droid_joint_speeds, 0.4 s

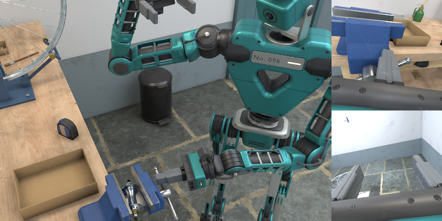R joints 51 64 27 124 -67 79 15, 308 -265 509, 67 74 -7, 74 -67 -3, 94. L joints 27 -10 -49 82 34 -27 160, 475 -244 81, 48 -87 -15, -88 -48 -1, 0. Torso joints 217. Camera 1047 -21 841, -73 -26 -64, -33 94 -1

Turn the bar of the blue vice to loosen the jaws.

[-0.23, 0.02, -0.15, 0.12, -0.31, -0.04, 0.18, 0.00, 0.16, 0.28, -0.29, -0.40, 0.95, 0.54, -0.61, 0.99, -0.002]
